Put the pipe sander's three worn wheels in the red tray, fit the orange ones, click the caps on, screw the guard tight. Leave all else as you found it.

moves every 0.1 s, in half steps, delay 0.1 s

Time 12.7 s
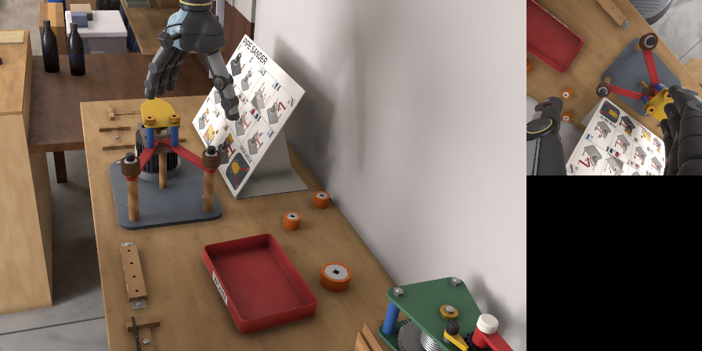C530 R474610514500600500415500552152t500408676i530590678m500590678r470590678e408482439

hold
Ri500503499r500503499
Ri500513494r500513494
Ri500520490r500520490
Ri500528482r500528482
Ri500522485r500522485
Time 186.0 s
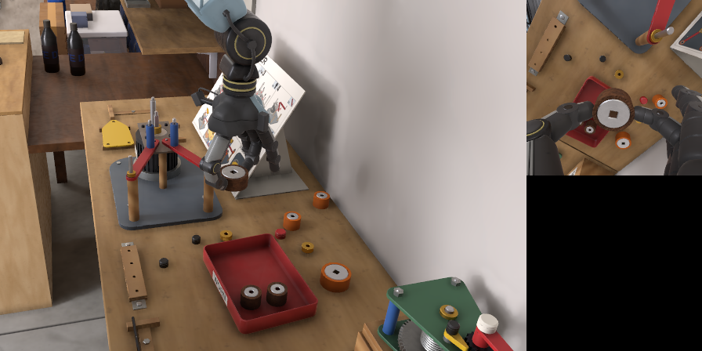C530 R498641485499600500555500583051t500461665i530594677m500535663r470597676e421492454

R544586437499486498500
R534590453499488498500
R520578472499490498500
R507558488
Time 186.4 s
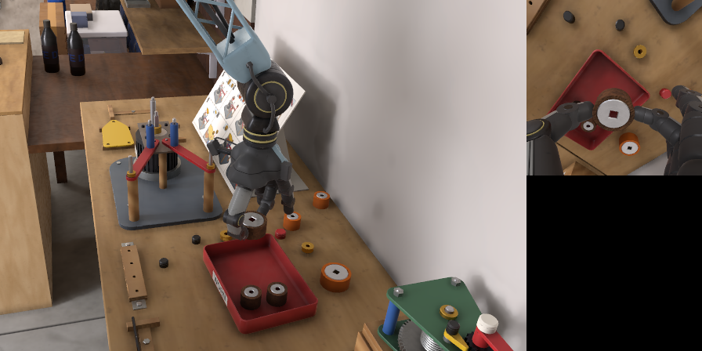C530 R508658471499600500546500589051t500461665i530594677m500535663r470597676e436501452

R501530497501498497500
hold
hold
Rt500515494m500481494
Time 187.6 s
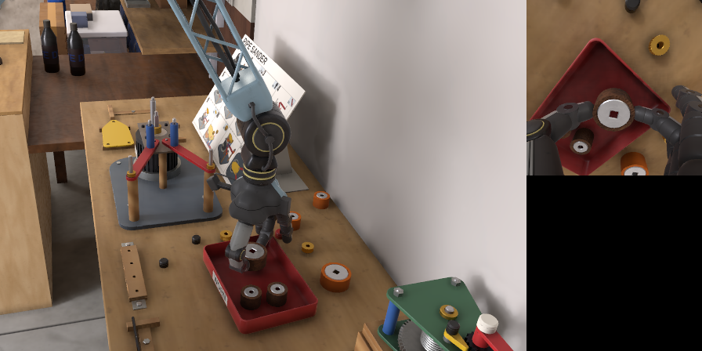C530 R509673470500600500544500590051t500461665i530594677m500536663r470597676e445509454

hold
hold
R500498500
hold
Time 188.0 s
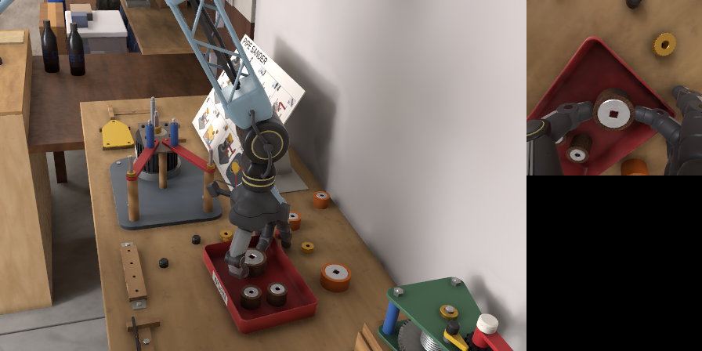C530 R509676470500600500544500590051t500461665i530594677m500536663r470597676e447511454

R500500500t500512496m500485496
R500498500t500504499m500495499
Rt500500501m500500501
R500498500t500499501m500500501
R500498500t500499502m500500502
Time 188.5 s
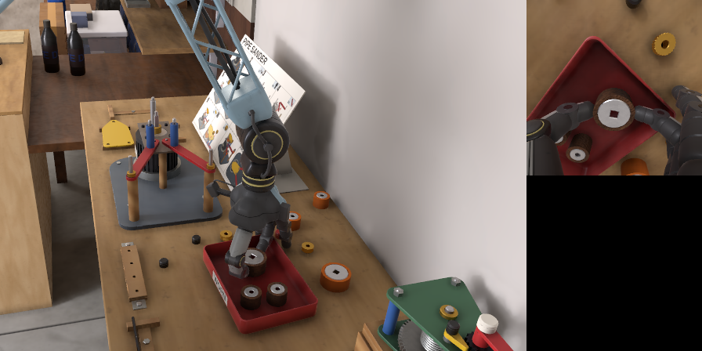C530 R509676470500600500544500590053t500460665i530594677m500537664r470597676e447511454

R500498500t500499503m500500503
R500494500t500497505m500502506
R500476500t500495508i500510495m500507512r500509495
R500456500t500492508i500519490m500511512r500516490
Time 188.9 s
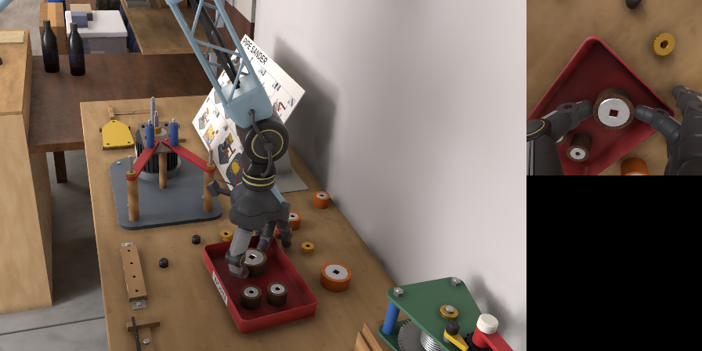C530 R509675470500600500544500590058t500458669i530594677m500538668r470597676e446510454

R508440497500498500500t500494505i500520489m500508507r500516490
R522436497500496500500i500516489r500516489
R559442492501492502500t500498500r500513490
R597456486499488503500i500505495r500510492
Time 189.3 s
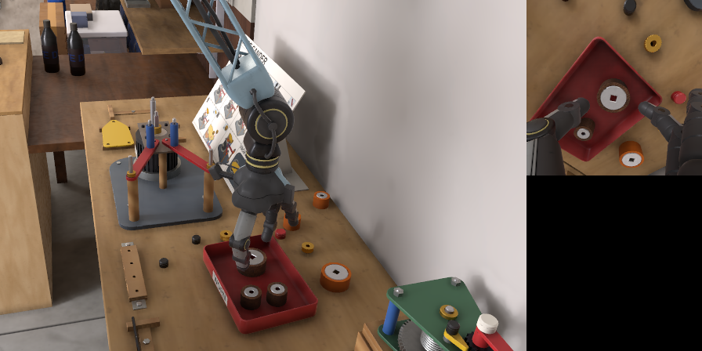C530 R511664470501600500543499590076t500449676i530615665m500549679r470614666e441505451

R623478483498484501500r500506495
R629498484500482500500i500506495
R621520484500484500500r500502498
R610536485500486500500r500501499
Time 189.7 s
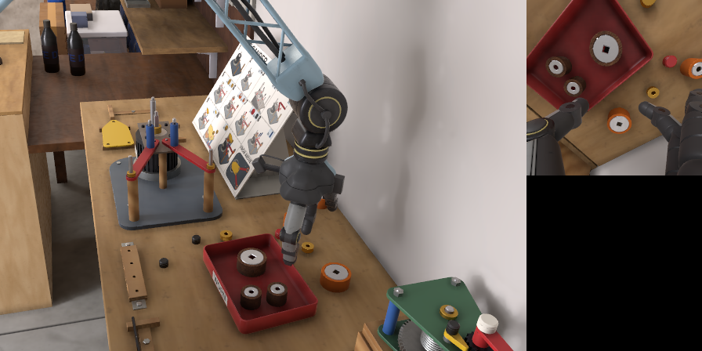C530 R533658467500600500533500594077t500449676i530615665m500549679r470624658e450512447

R577546490502490499500i500506495
R543546496501492497500
R518528498
R506512501i500505496
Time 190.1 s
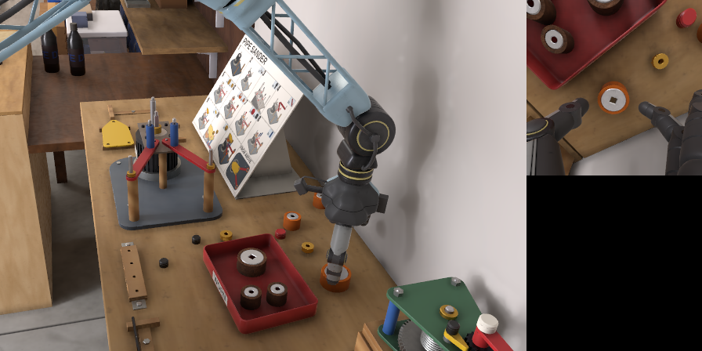C530 R550666464499600500525500597077t500449676i530618663m500549679r470624657e462526445

Ri500505496
Ri500505496
R498502501t500502500m500498499
R496510501t500505497m500495496
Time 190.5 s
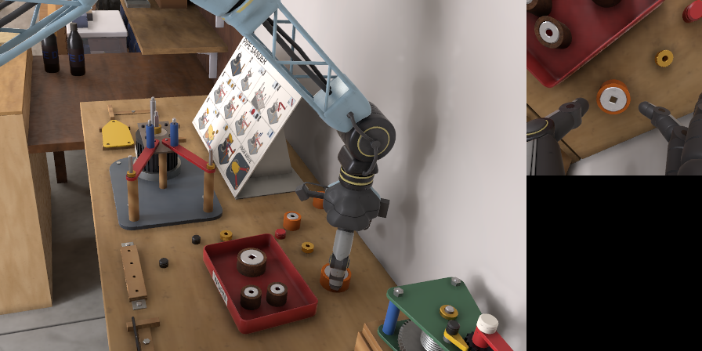C530 R551668464500600500525500597077t500449676i530623659m500549679r470624657e463527445

R492520498m500495495
R493526497t500505495m500495493
R496530498t500505493m500496493
R497530499t500504493m500496493
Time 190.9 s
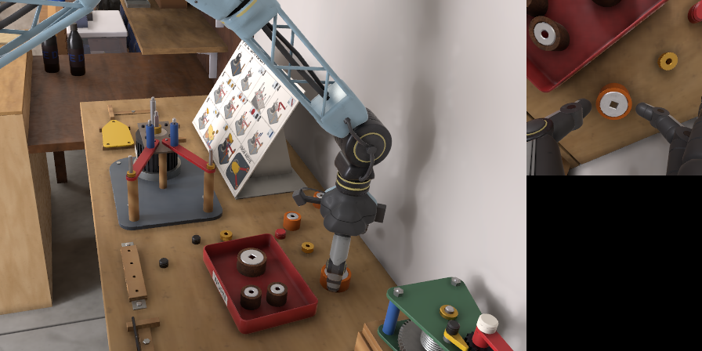C530 R550671464500600500525500597066t500454673i530624657m500543673r470624657e464528446

R498526501t500504492m500496492
R500514500t500503494m500496493
Rt500502495m500501500
R499500498t500502501m500496500r500500501
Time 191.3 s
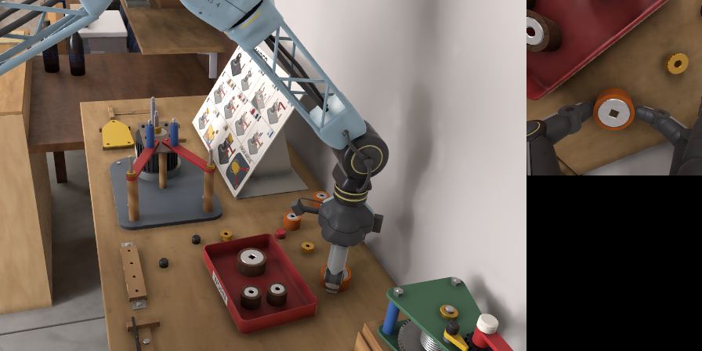C530 R550677464500600500525500597056t500459664i530624657m500538664r470624657e466531446

Rt500505504i500496503m500487498r500495504
Rt500511503i500493506m500477492r500493506
R500498500t500513501i500493506m500477492r500490509
R500486500500502500500t500515497i500492506m500479489r500493505e493492507
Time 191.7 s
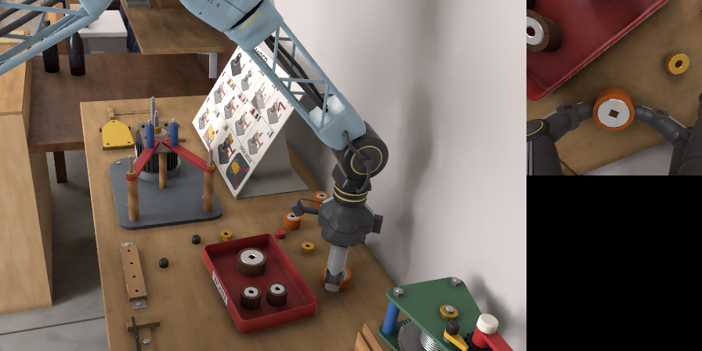C530 R550676464500600500525500597052t500460666i530621660m500535664r470618663e466530446

R497470502t500516493i500492506r500495504
R489444512500504500500i500492506r500494504
R477422520500506500500i500492505m500481492r500493504
R461410535500510500500i500492505m500481493r500495503
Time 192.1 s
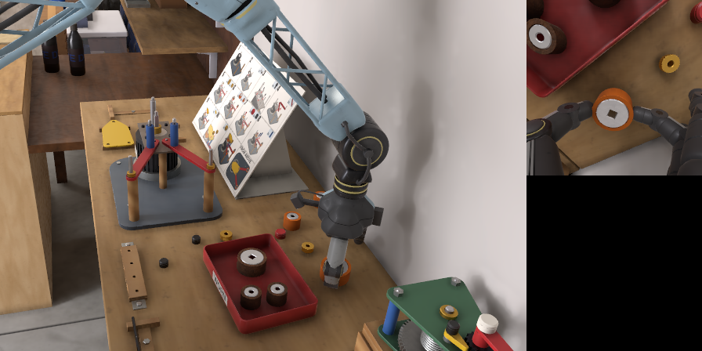C530 R549671465500600500526500597051t500460667i530612667m500534662r470611668e463527447

R443408552500512500500i500493504r500495503
R431416563500512500500i500493504r500494503
R424424570500514500500
R421434572499514503500i500495503
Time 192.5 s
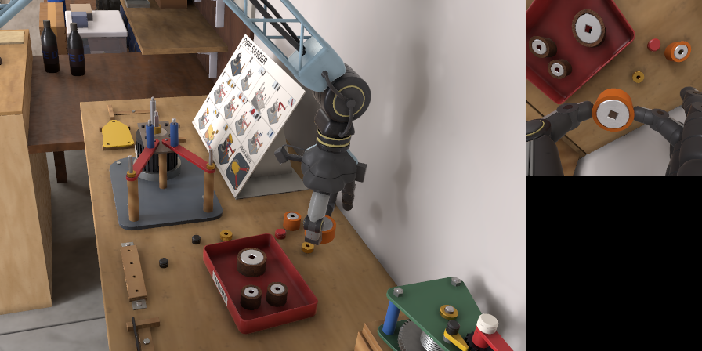C530 R538653474501600500534499594051t500460666i530603672m500535662r470603673e450513451

R417440577499514503500i500496502r500496502
R415448578499516503500
R413450579500516500500
R413454579500516500500
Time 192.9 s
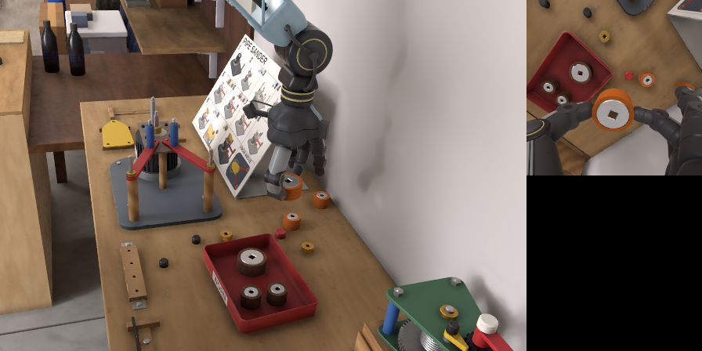C530 R521641490500600500544500590051t500460665i530598675m500534662r470598675e435502457

R412458580500516500500
R412464580499518503500
R410466581499518503500
R410468581501516502500
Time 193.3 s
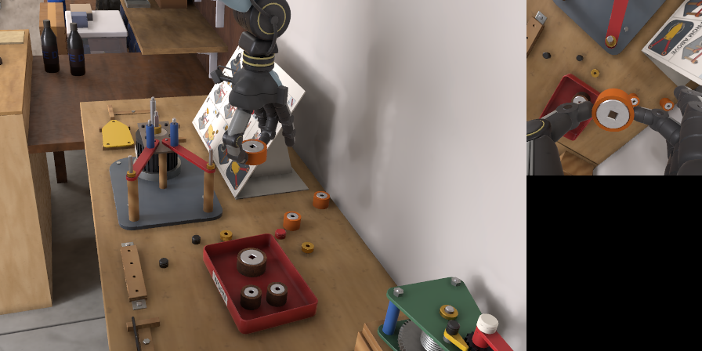C530 R503632506501600500554500584051t500460665i530597676m500534662r470597676e420495462

R408472583501516502500i500499500m500481494r500499500
R408474583500516500500
R408478585500516500500
R407482584500514500500t500516494i500498500r500499500
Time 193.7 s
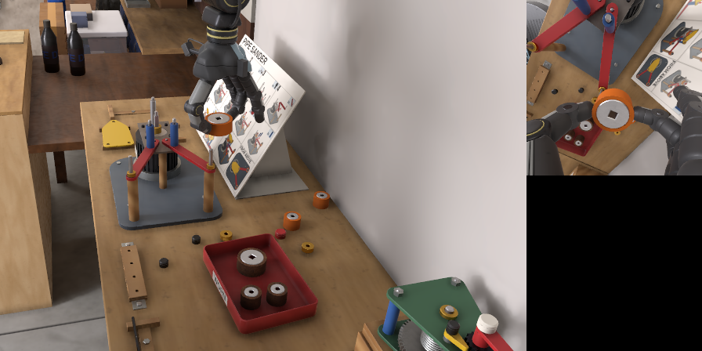C530 R484626523501600500564500577051t500460665i530596676m500535662r470596676e408491466

R408486583501514502500
R409492584501514502500
R408496585501512502500
R410508581500510500500
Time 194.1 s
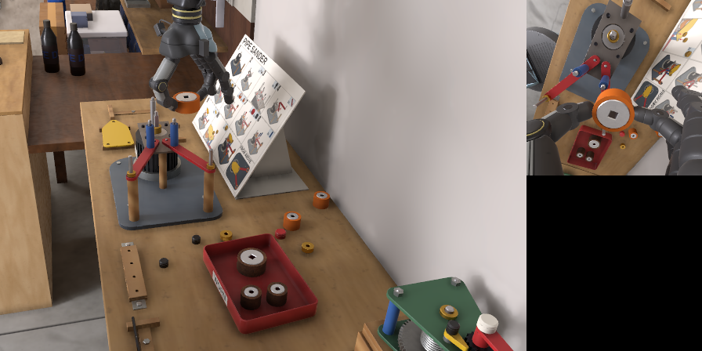C530 R465623540500600500572499569051t500460665i530594676m500535662r470595676e399489471

R421520572500510500500
R442530550500508500500
R467534529501504502500
R486522512501502502500
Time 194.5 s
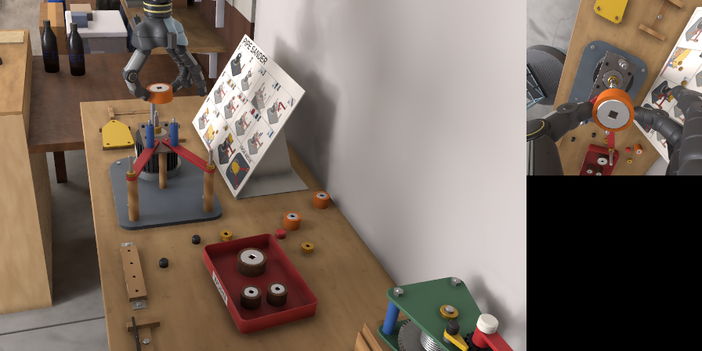C530 R448627555501600500577500564051t500461665i530594676m500535662r470595676e393491478

R497508502
hold
hold
R500512500500498500500
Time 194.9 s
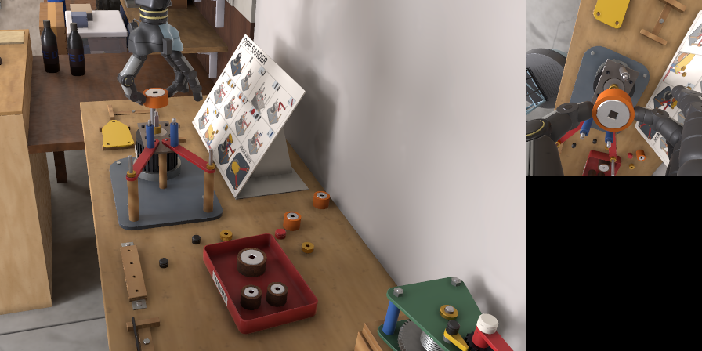C530 R447630556500600500578500563051t500461665i530594676m500535662r470595676e394492480

R500524500500496500500
R500530500
R500524500m500481494
R499518498
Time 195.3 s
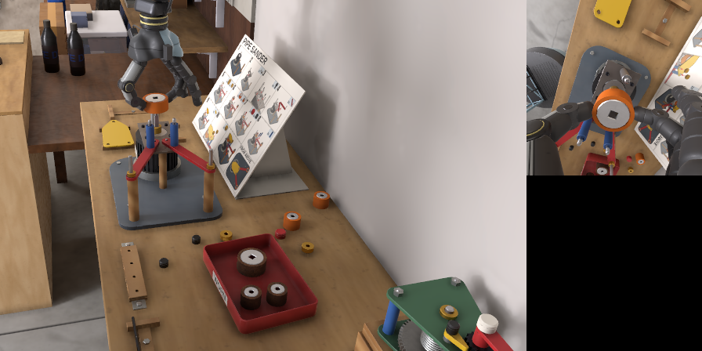C530 R447634556500600500577500564051t500461665i530594676m500535662r470595676e395494482

R499518498
R502518499
R502518499
R500524500
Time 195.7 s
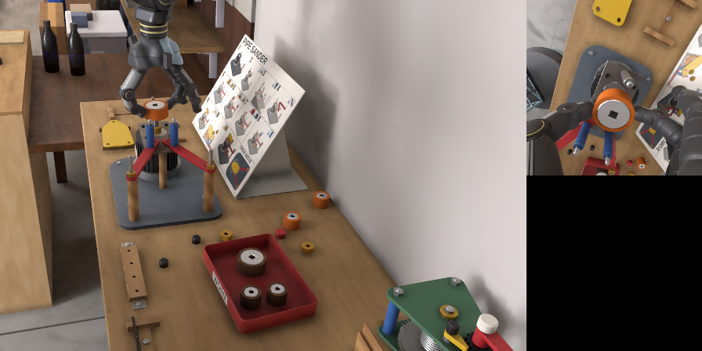C530 R447638556500600500577500564051t500461665i530594676m500535663r470595676e396495484

R500528500
R500526500
R500518500
R499508498
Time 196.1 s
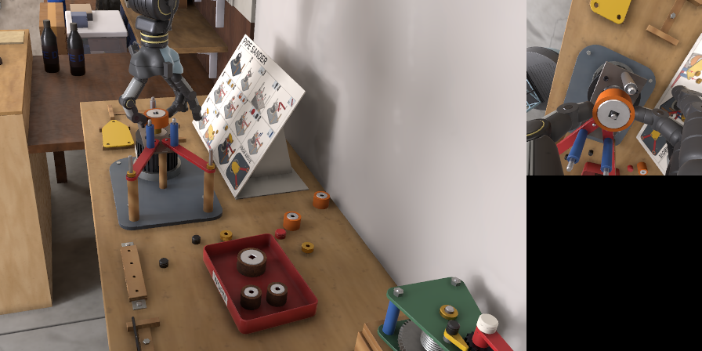C530 R447644556500600500577500564051t500461665i530594676m500535663r470595676e397497486

hold
hold
R500502500t500512496m500485496
R500500500t500504499m500494499
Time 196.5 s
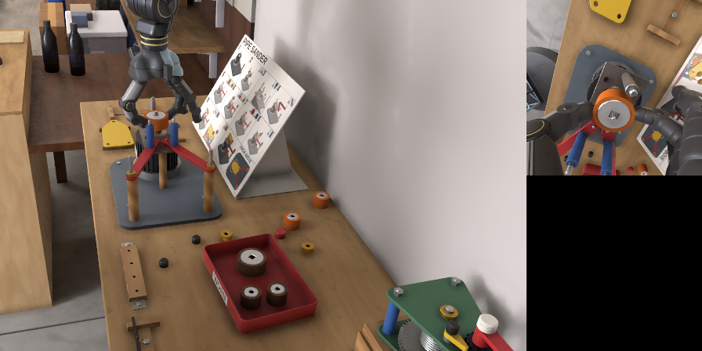C530 R447645556500600500577500564051t500461664i530594676m500536663r470595676e398498487

Rt500500501m500500501
Rt500499501m500500501
R500498500t500499502m500500502
R500494500t500499503m500500503
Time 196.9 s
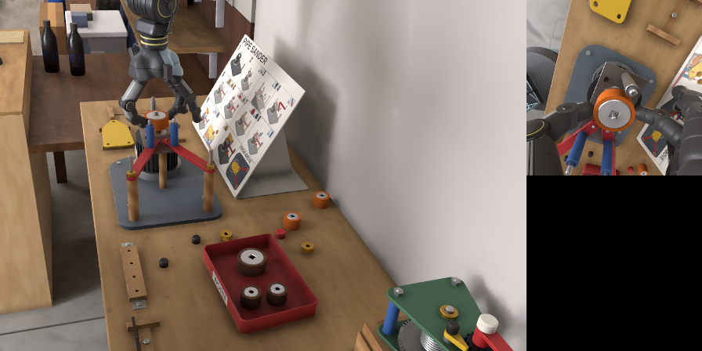C530 R447645556500600500577500564055t500460665i530594676m500538664r470595676e397498487

R500478500t500496506i500504498m500502507r500504498
R500460500t500493508i500512494m500506511r500512494
R501442497t500495506i500516491m500506509r500520489
R502432496500504500500t500497502i500521488m500503504r500520488
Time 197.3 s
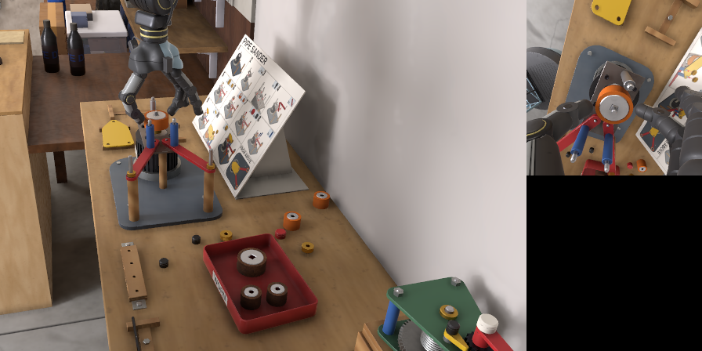C530 R447639556500600500577500564066t500454672i530601673m500543674r470602673e396496485

R510416486500508500500i500515491r500516489
R519404471500514500500t500501499i500511492r500511491
R536412445500518500500i500507494r500507494
R553432421498520501500i500506495
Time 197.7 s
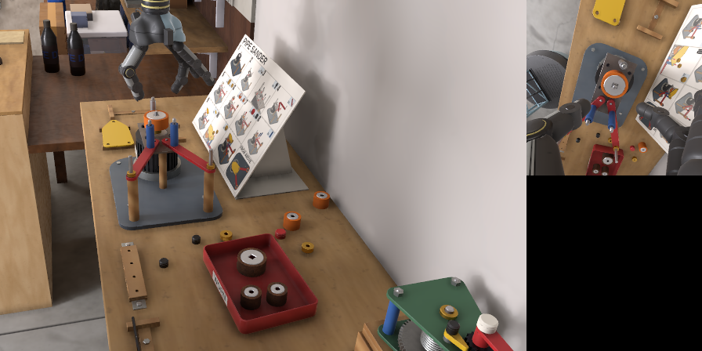C530 R449621552501600501581499559069t500453673i530619662m500544675r470621660e392490476

R569464409498522501500r500502498
R577488406498524501500i500502498
R583510409498526501500
R588526415500528500500
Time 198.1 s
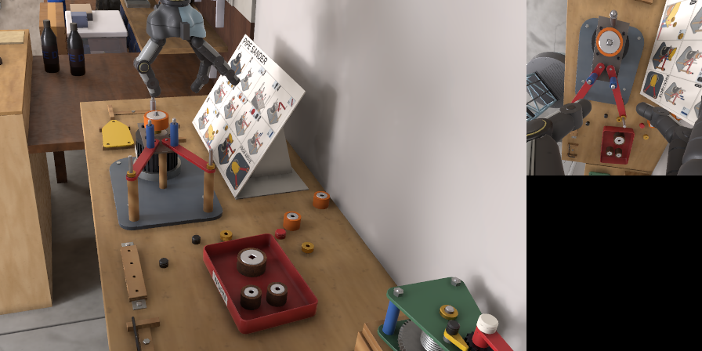C530 R464615533500600500589500545068t500453673i530624657m500544675r470624657e393485465

R594540425500528500500
R597546433500528500500
R600554445499528498500
R599562454499528498500
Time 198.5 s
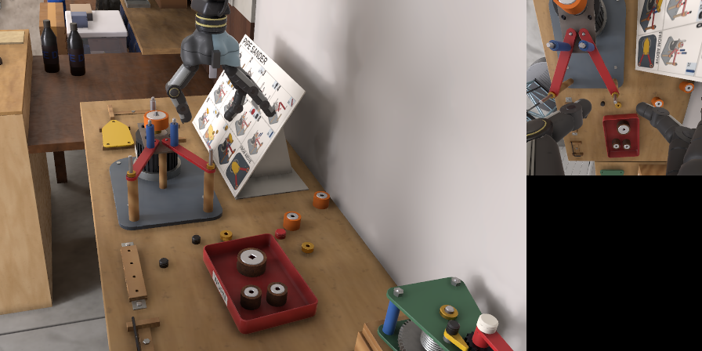C530 R483623519499600501597500526068t500453673i530624657m500544675r470624657e402488466

R598566463499526498500
R600570470499526498500e573556541
R599574480501526497500e575564541
R595580485501526497500e578570537
